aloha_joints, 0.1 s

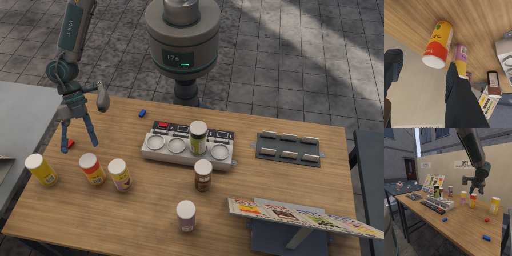R joints 27 49 90 -115 -38 67, 710 -183 166, 53 36 -76, -56 83 0, 78. Torso joints 313. Base. Camera 1201 236 1017, -57 -10 -81, -16 99 -1
[0.463, 0.856, 1.574, -1.999, -0.665, 1.162, 0.87, 0.313, 0.000, 0.000, 0.000]

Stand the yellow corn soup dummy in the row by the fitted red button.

[0.448, 0.884, 1.553, -1.985, -0.653, 1.157, 0.87, 0.313, 0.000, 0.000, 0.000]
